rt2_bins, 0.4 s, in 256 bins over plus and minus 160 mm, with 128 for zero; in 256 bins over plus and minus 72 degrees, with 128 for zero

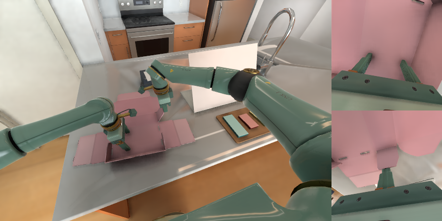R 535 -161 67, -1 -13 -99, 99 -11 1, 0. L 458 45 16, -2 -20 -98, -99 10 0, 80. Base. Camera 122 -26 521, 65 -22 -73, -32 -95 0

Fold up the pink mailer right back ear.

0 133 170 123 138 127 128 255 128 128 128 128 128 128 69 128 128 128
